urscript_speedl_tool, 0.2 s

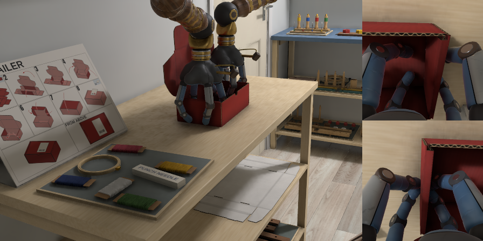R 140 453 1536, -2 100 -3, -95 -2 -32, 10, tips 0 -16 170, 14 4 169, 3 14 168, -10 -6 173. L 41 461 1341, -4 100 -7, 31 -6 -95, 58, tips 0 40 179, 39 1 178, 0 -38 178, -39 0 179. Base. Camera 485, -2 33 94, 100 5 0

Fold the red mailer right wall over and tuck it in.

speedl(in_tool([0.000, 0.000, 0.000, 0.00, 0.00, 0.00]), a=5) # right
rq_move(255) # right
set_thumb([0.000, -0.005, 0.006]) # right
set_index([0.001, 0.000, 0.004]) # right
set_middle([0.001, 0.006, -0.001]) # right
set_ring([-0.008, 0.003, 0.011]) # right
speedl(in_tool([0.000, 0.000, 0.000, 0.00, 0.00, 0.00]), a=5) # left
rq_move(169) # left
set_thumb([0.000, 0.000, 0.000]) # left
set_index([0.000, 0.000, 0.000]) # left
set_middle([0.000, 0.000, 0.000]) # left
set_ring([0.000, 0.000, 0.000]) # left
set_base([0.000, 0.000, 0.00])
